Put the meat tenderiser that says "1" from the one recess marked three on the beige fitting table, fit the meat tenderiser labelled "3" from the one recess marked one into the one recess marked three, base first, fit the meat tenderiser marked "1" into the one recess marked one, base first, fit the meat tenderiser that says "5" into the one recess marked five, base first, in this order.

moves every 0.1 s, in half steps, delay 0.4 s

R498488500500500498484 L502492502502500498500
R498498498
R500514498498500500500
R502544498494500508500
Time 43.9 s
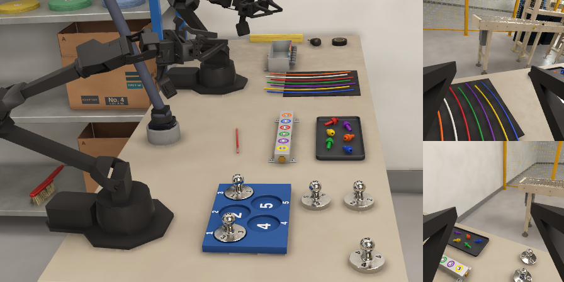C526 R500598577594508532532500405066 L550634784582514444445491417066

R508582498489498523500
R512608501484494535500
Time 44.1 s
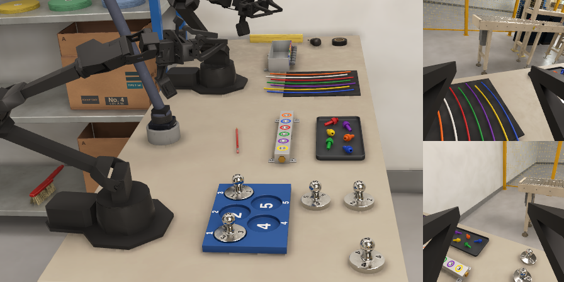C526 R500598577594508532532500405057 L550634784582514444445491417066

R514622505480490543500
R514626505480490545500
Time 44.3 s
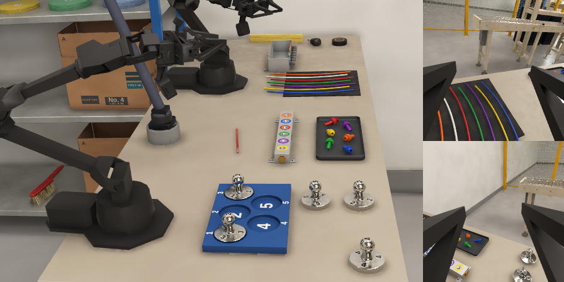C526 R500599577594509532533500405050 L550634784582514444445492417066

R510624506480490545500
R506624506480490545500
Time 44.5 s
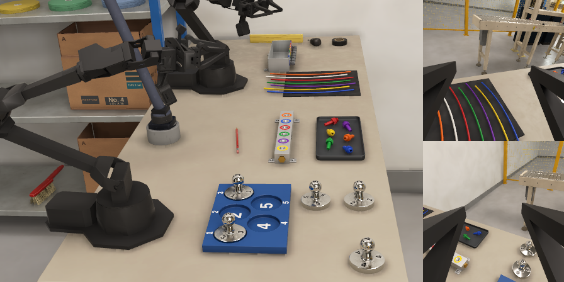C526 R501605578593515533533499406050 L550634784582514444445492417066

R502626506480490545500
R500626504478490545500
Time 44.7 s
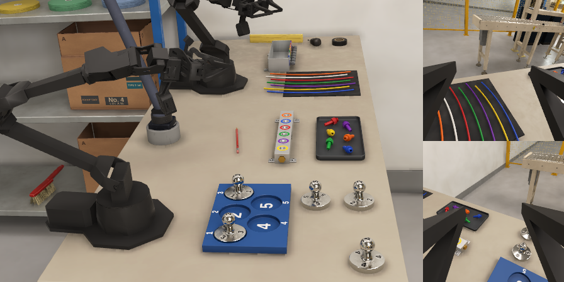C526 R502615578590528534536498407050 L550634784582514444445492417066

R500624504478490543500
R500620504478490543500
